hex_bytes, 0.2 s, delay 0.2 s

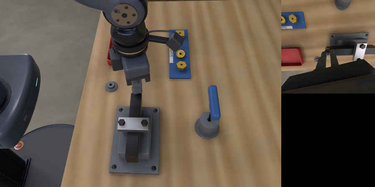R -38 467 353, 0 100 -1, 20 -1 -98, 16. Base. Camera 559, -5 82 57, 100 6 0

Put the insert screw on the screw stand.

800800800800800800FFF800800800
